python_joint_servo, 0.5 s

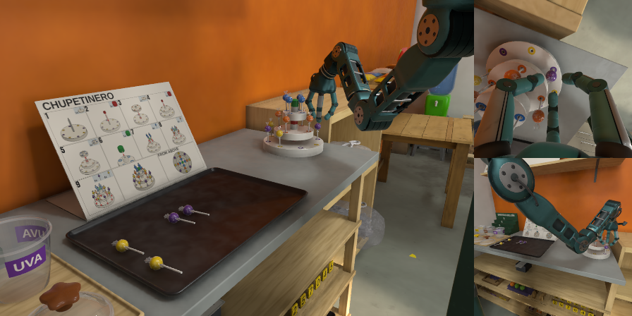R joints 23 42 92 20 -93 155, 601 -179 938, 8 -4 -100, -98 -16 -8, 35, tips 0 -26 153, 23 13 153, -22 13 152. Torso joints 600. Base. Camera -341 796 1237, 79 -51 -33, -55 -84 -1
arm.servo_j([0.398, 0.738, 1.603, 0.345, -1.626, 2.710])
arm.gripper.move(0.035)
arm.move_thumb(0.000, -0.026, 0.153)
arm.move_index(0.023, 0.013, 0.153)
arm.move_middle(-0.022, 0.013, 0.152)
torso.move(0.600)
base.move(0.000, 0.000, 0.000)

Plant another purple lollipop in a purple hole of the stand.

arm.servo_j([0.386, 0.767, 1.487, 0.286, -1.602, 2.794])
arm.gripper.move(0.025)
arm.move_thumb(0.000, -0.020, 0.153)
arm.move_index(0.018, 0.011, 0.153)
arm.move_middle(-0.018, 0.011, 0.152)
